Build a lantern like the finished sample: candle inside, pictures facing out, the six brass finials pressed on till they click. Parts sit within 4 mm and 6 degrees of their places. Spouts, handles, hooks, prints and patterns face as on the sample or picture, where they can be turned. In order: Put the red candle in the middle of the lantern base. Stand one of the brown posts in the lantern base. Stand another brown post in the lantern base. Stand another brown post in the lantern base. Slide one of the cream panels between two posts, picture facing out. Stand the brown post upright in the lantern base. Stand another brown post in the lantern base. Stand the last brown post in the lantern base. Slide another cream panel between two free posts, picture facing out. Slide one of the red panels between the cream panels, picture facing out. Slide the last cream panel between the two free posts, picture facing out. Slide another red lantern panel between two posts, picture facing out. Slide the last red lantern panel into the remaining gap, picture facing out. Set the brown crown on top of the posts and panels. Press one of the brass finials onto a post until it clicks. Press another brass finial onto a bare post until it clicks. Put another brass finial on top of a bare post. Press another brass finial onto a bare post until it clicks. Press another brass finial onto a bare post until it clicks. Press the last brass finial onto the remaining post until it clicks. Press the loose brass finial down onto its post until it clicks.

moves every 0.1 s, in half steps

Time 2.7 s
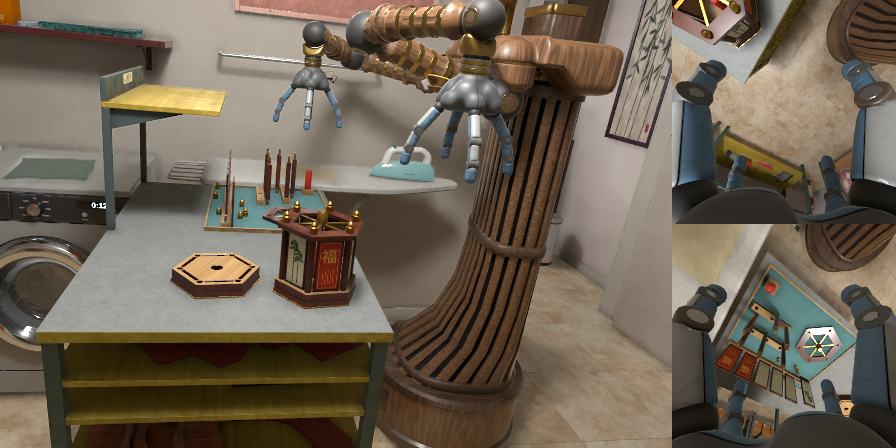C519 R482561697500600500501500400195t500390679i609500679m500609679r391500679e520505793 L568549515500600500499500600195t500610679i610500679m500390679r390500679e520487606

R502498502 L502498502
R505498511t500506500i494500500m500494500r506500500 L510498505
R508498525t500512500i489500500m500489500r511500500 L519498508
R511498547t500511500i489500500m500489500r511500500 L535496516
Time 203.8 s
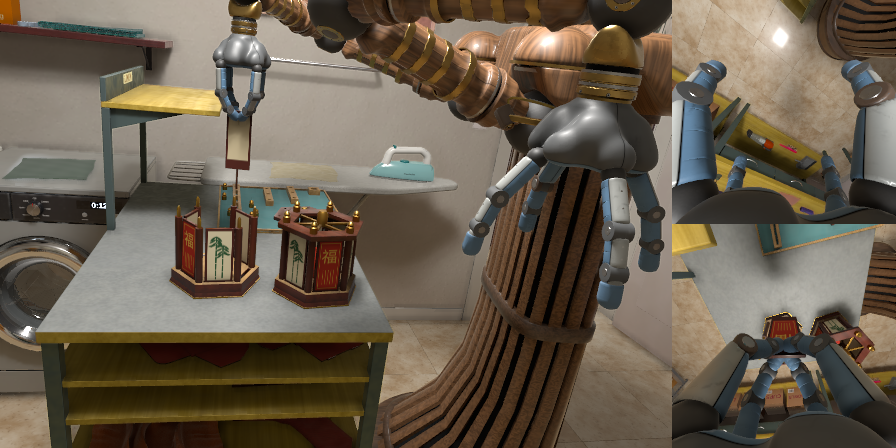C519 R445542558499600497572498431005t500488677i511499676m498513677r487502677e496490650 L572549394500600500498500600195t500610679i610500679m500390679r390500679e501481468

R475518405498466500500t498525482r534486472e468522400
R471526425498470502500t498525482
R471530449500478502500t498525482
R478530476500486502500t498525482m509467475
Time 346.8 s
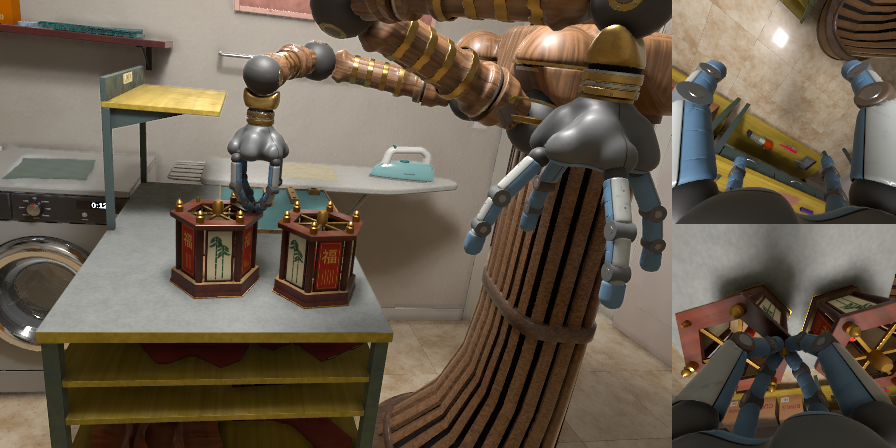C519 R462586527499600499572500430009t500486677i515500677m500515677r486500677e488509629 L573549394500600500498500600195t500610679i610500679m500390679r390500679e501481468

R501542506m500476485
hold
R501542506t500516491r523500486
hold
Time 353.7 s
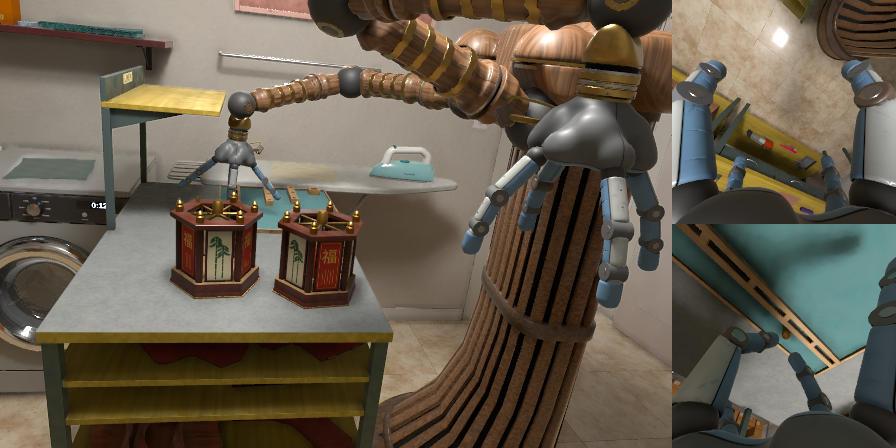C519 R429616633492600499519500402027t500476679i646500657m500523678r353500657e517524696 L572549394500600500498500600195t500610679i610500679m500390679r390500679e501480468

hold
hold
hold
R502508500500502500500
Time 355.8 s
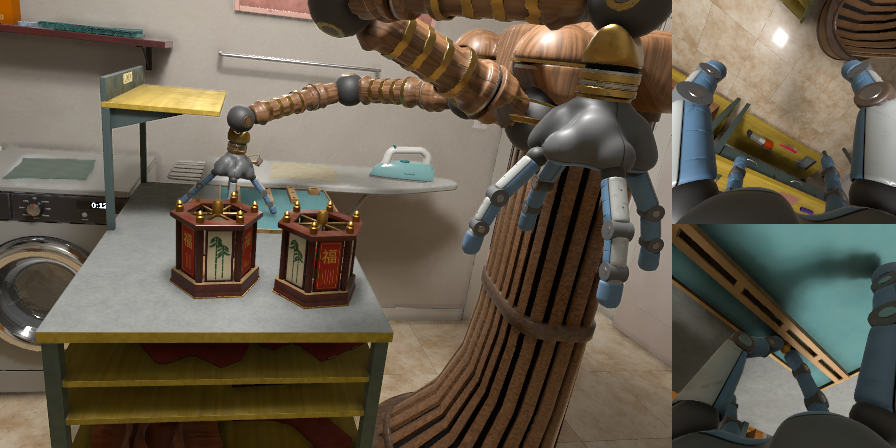C519 R429626633492600499518500402010t500485678i637500664m500515677r363500665e516531694 L572549394500600500498500600195t500610679i610500679m500390679r390500679e501480468

Ri492500505m500491496r508500506
Ri492500505r508500505
Ri492500505r508500505
Ri492500505r504500502
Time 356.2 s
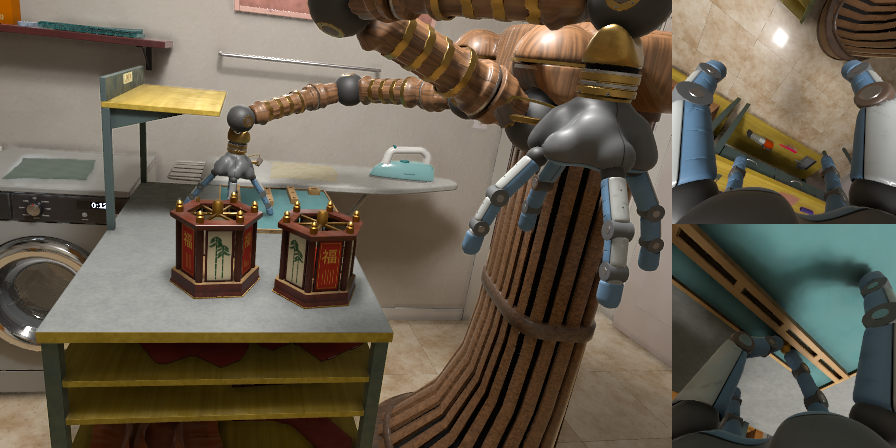C519 R429626633492600499518500402010t500485678i626500672m500514678r374500672e516531694 L572549394500600500498500600195t500610679i610500679m500390679r390500679e501480468

Ri491500505r505500502
R504494500i492500504r504500502e498494498
R504484500r506500503e496486498
R502472500i496500502r506500503
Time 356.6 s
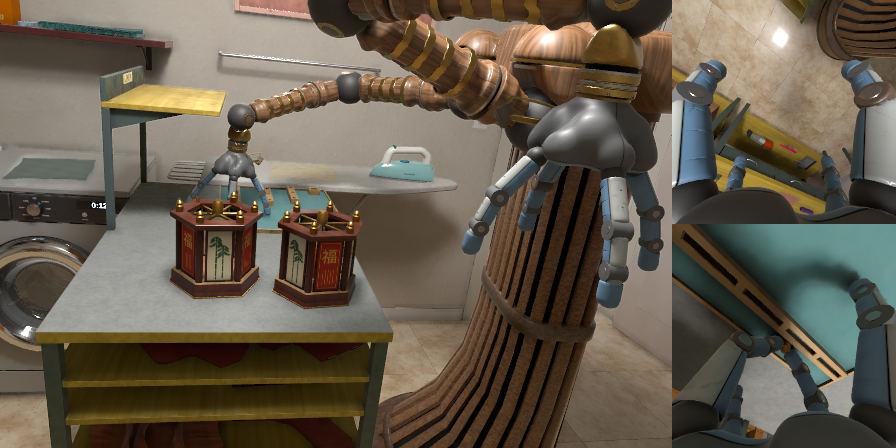C519 R429624633491600499518500402010t500485678i618500676m500514678r379500675e516529695 L572549394500600500498500600195t500610679i610500679m500390679r390500679e501480468

R504462498
R519456496500504500500
R539450490500508500500r503500501
R555440475498510500500e513466515
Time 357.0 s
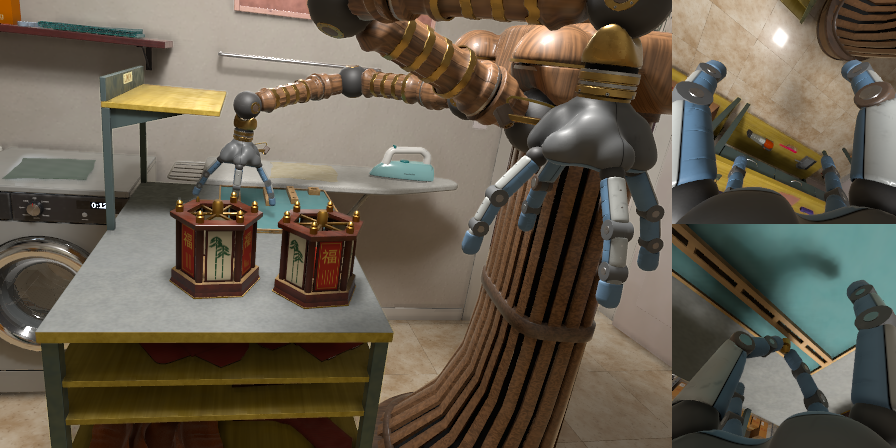C519 R433616631491600499515500401010t500485678i616500677m500514678r383500677e519524697 L572549394500600500498500600195t500610679i610500679m500390679r390500679e501480468

R565434458498514500500e509460509
R564432444500518498500e498462498
R553434431500518498500e485466484
R538438419498516498500e471462467
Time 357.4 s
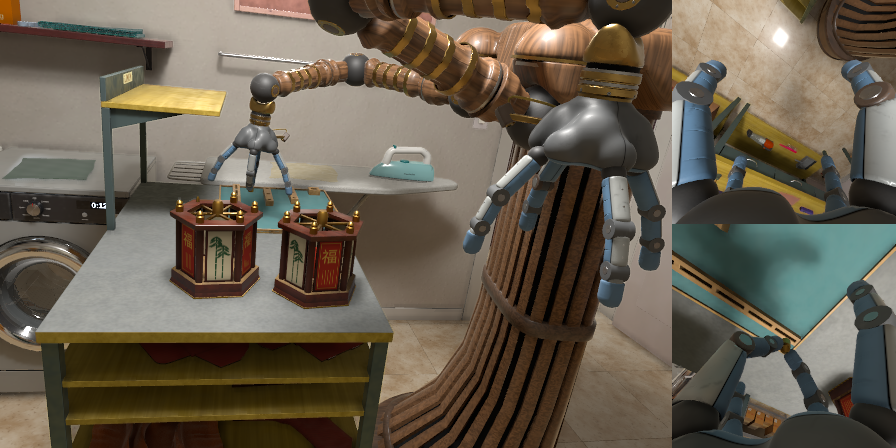C519 R447599617491600500501500400010t500485678i616500677m500514678r385500677e520514698 L573549394500600500498500600195t500610679i610500679m500390679r390500679e501480467

R527442410498516498500
R518444405500516498500
R510448403500516498500e447474432
R506454400500516498500e445474424
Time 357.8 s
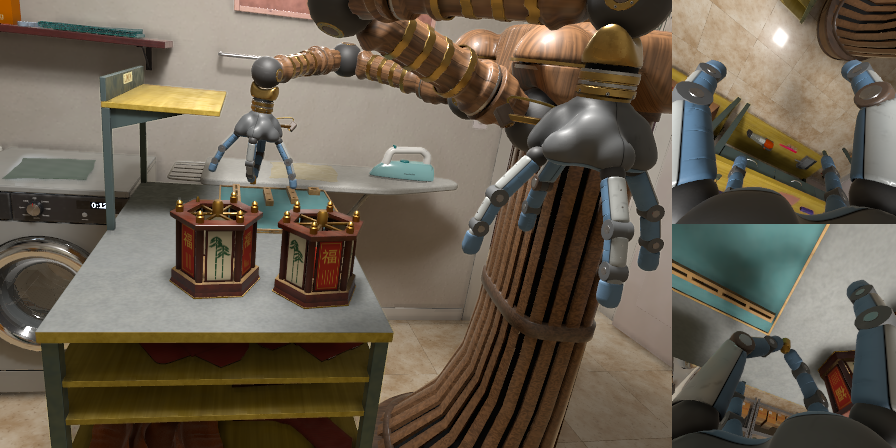C519 R450587596491600501488500401010t500485678i616500677m500514678r385500677e511507687 L572549394500600500498500600195t500610679i610500679m500390679r390500679e501480468

R500454400500516498500e448478420
R500456400500514500500e452480419
R500456400500514500500e456480417
R496456401500516500500e457480407
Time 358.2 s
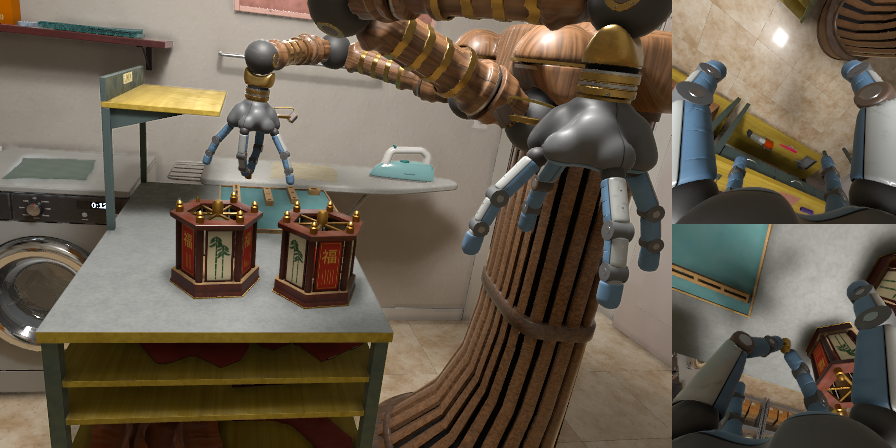C519 R450578573492600503476501403010t500485678i616500677m500514678r385500677e500501669 L572549394500600500498500600195t500610679i610500679m500390679r390500679e501480468

R490460400500516500500e460484401
R482468402500516500500e464490400
R472474403500516502500e468494396
R457488409500518502500e471506392
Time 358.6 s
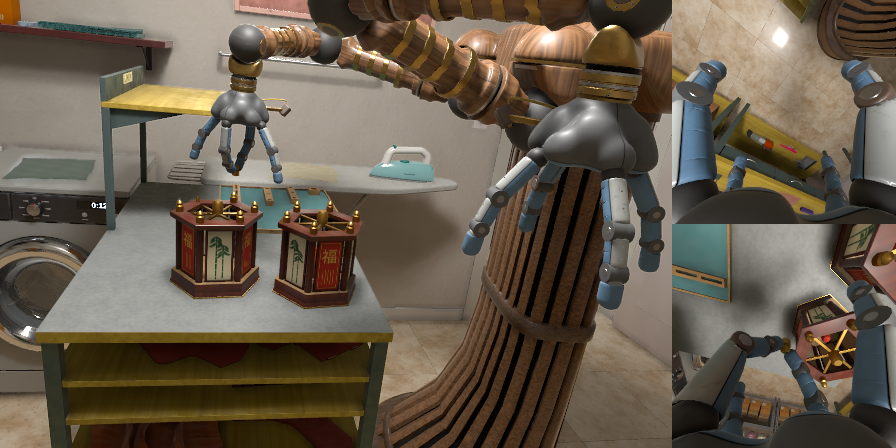C519 R444571551493600504464502407010t500485678i616500677m500514678r385500677e492498646 L572549394500600500498500600195t500610679i610500679m500390679r390500679e501480468

R442502418498520502500e475518395
R434516433498518502500e480526401
R434524453498514504500e486526418
R449526473498508504500e492530445
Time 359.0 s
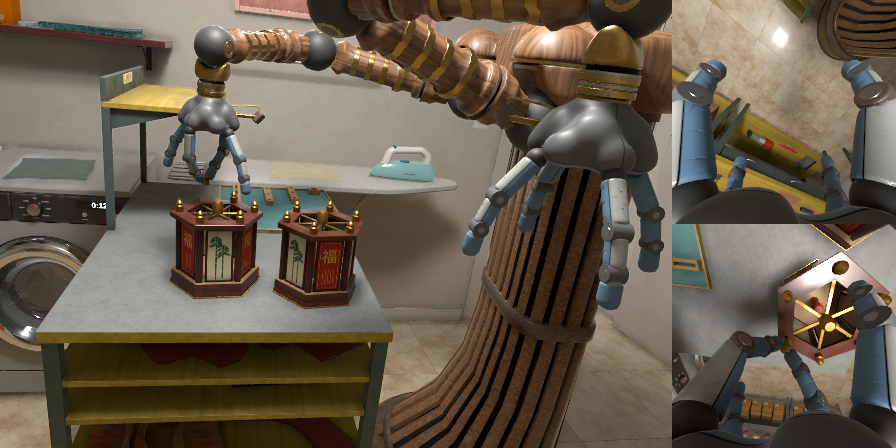C519 R430575536494600505452501412010t500485678i616500677m500514678r385500677e488502625 L572549394500600500498500600195t500610679i610500679m500390679r390500679e501480468

R471526489498504504500e493526467
R488520501500502504500
R497508506
hold
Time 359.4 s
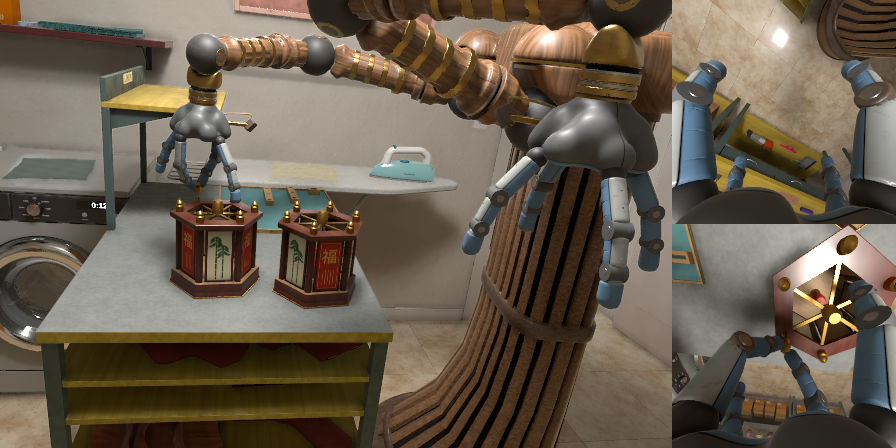C519 R427579535493600505451501413010t500485678i616500677m500514678r385500677e488505621 L572549394500600500498500600195t500610679i610500679m500390679r390500679e501480468

hold
hold
Rm501491495
hold
R504498504
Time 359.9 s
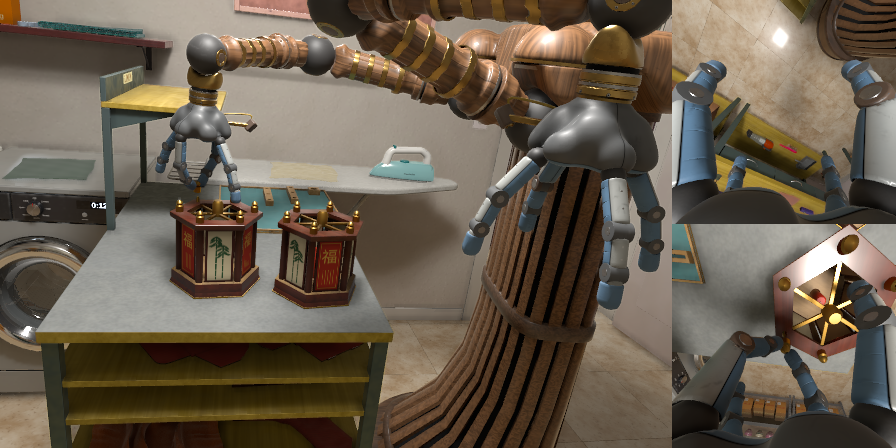C519 R427579535493600505451500413010t500485678i616500677m500514678r385500677e488505621 L572549394500600500498500600195t500610679i610500679m500390679r390500679e501480468

hold
R504498504
hold
hold
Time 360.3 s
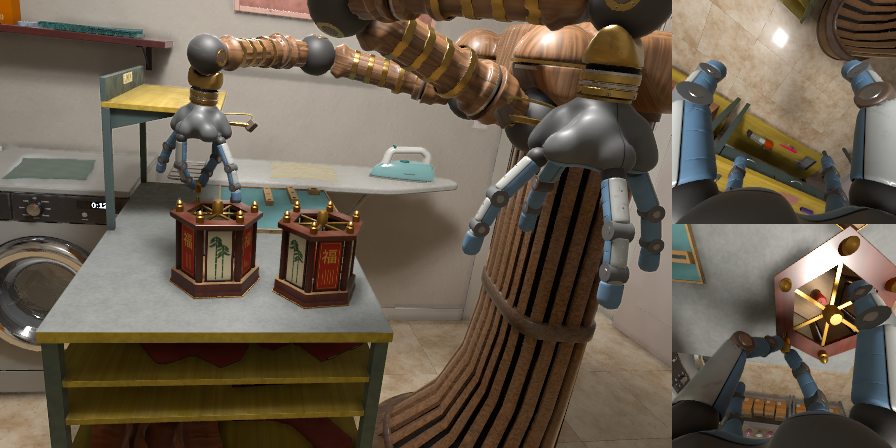C519 R427579536493600505451500413010t500485678i616500677m500514678r385500677e488505622 L572549394500600500498500600195t500610679i610500679m500390679r390500679e501480468

R502506504498500498500
R501512506496500498500
R501514506496500498500
R504512504
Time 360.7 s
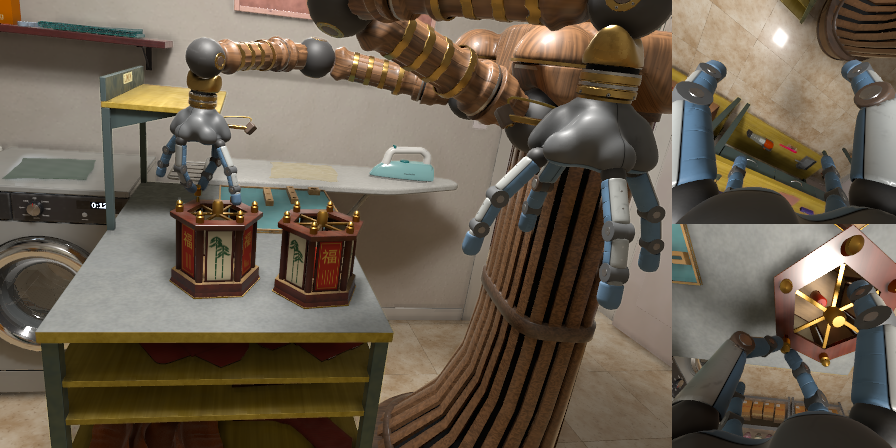C519 R427582536494600503451500413010t500485678i616500677m500514678r385500677e487507623 L572549394500600500498500600195t500610679i610500679m500390679r390500679e501480468

R504510502
R502510502
R502510502
R504508502
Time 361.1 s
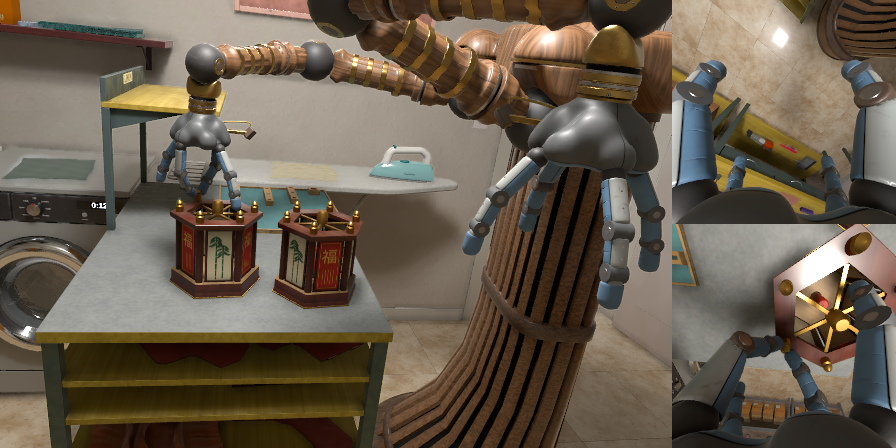C519 R427584536494600503451500413010t500485678i616500677m500514678r385500677e487509623 L572549394500600500498500600195t500610679i610500679m500390679r390500679e501480468

R504504502
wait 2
Rt500503499m500495498
Rt500501500m500499500
Rt500499500m500501500
Rt500498500m500502500
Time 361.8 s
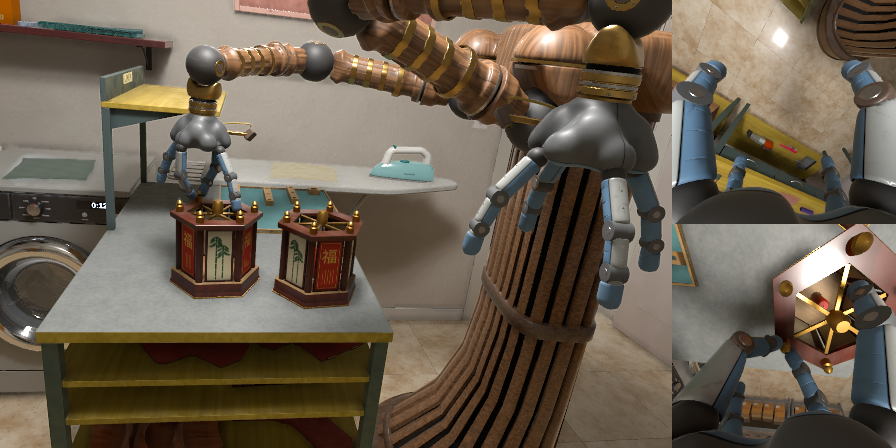C519 R427585536494600503451500413012t500483678i616500677m500516678r385500677e487509623 L572549394500600500498500600195t500610679i610500679m500390679r390500679e501480468

Rt500497499m500502499
Rt500497500m500503500
Rt500495500i512500493m500506500r487500494
Ri519500490m500506501r483500491
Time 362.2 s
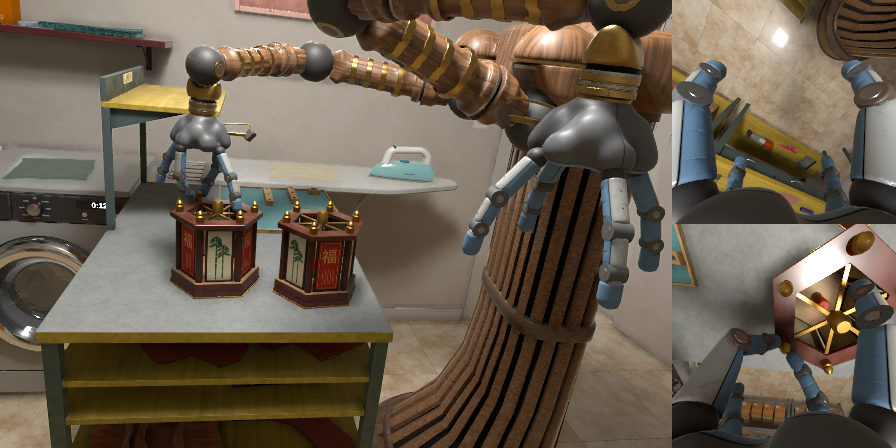C519 R427585536494600503451500413019t500480678i618500676m500518678r383500676e487509623 L572549394500600500498500600195t500610679i610500679m500390679r390500679e501480468

Rt500497501i520500488m500505501r483500490
Ri516500489r484500489
Ri506500495r485500489
Rt500499500i507500495r489500491
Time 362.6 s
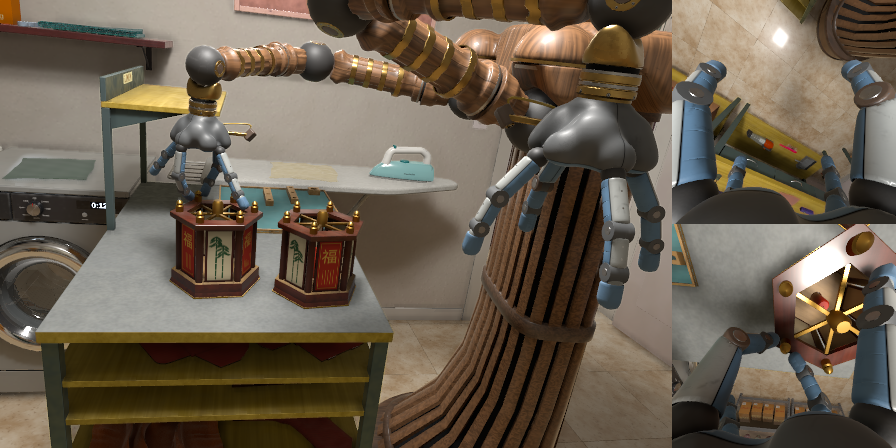C519 R427585536494600503451500413026t500477679i636500666m500523679r361500663e487509623 L572549394500600500498500600195t500610679i610500679m500390679r390500679e501480468

R502498502498500496500i506500495r494500495
R504498500495500491500r497500497
R504498498495500491500i506500494
hold
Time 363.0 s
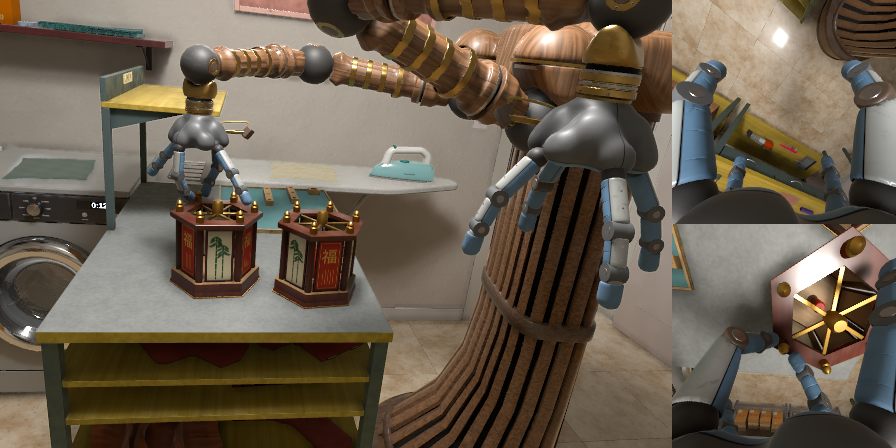C519 R427585536500600500451500413027t500476679i643500660m500523679r355500658e487511623 L572549394500600500498500600195t500610679i610500679m500390679r390500679e501480468

R502498502498500498500
hold
hold
Rt500506500m500495500
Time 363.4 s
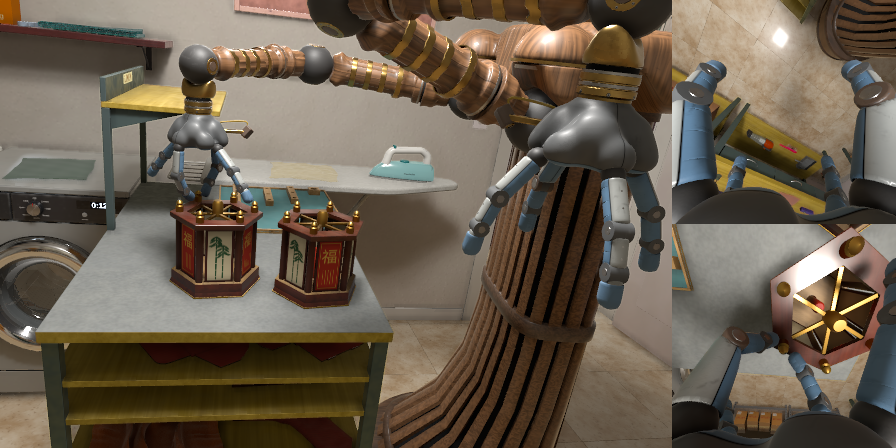C519 R427585536500600500451500413027t500476679i646500657m500523679r354500657e487511623 L572549394500600500498500600195t500610679i610500679m500390679r390500679e501480468

Rt500511500m500490500
Rt500503498i499500501m500496498r501500501
Rt500501500i501500500m500498500r499500500
Rt500501500m500499500
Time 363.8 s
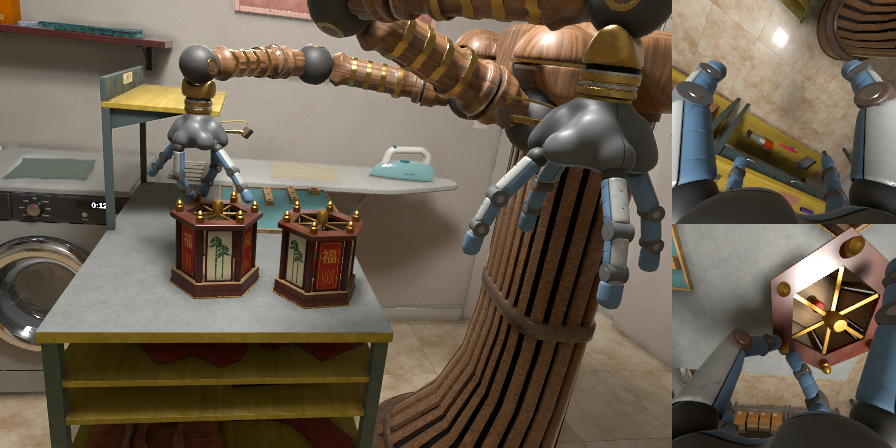C519 R427585536500600500451500413016t500482678i647500657m500518678r353500657e487511623 L572549394500600500498500600195t500610679i610500679m500390679r390500679e501480468

Rt500507499i498500502m500493498r502500502
Rt500510496i494500506m500487494r506500505
Rt500501499i499500500m500499499r500500499
Rt500504498i499500500m500494497r499500499
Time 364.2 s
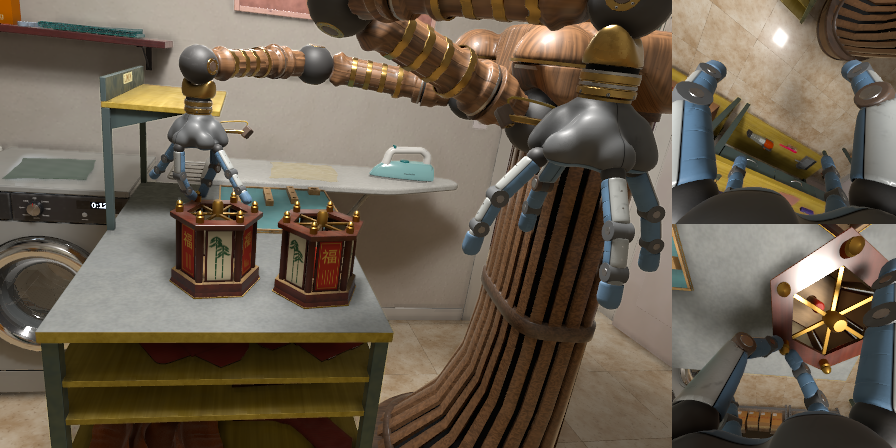C519 R427585536500600500451500413012t500484679i642500661m500516679r360500663e487511623 L572549394500600500498500600195t500610679i610500679m500390679r390500679e501480468

Rt500508496i497500502m500489494r500499500
Rt500510494i495500504m500486492r504500503
Ri495500504r507500505
Ri496500503m500486492r507500505
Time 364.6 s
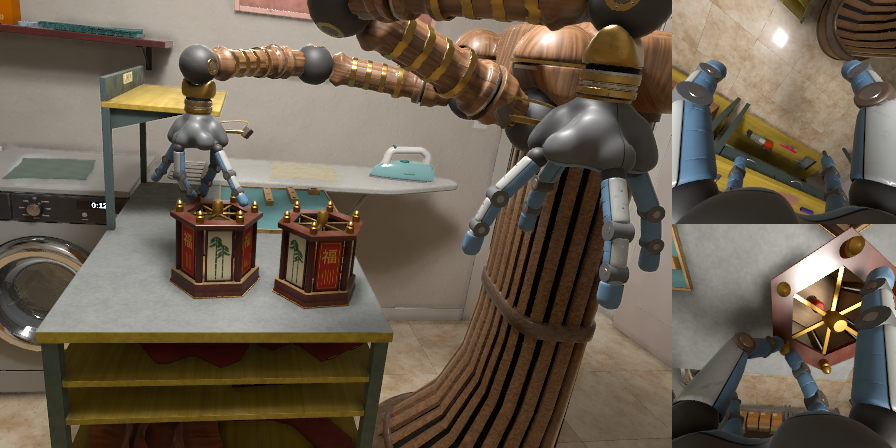C519 R427585536500600500451500413010t500485678i634500668m500515678r366500668e487511623 L572549394500600500498500600195t500610679i610500679m500390679r390500679e501480468

Rt500509495i497500502
Ri497500502r500501500
hold
hold
R504506502t500515491i503500498m500478486r496500497
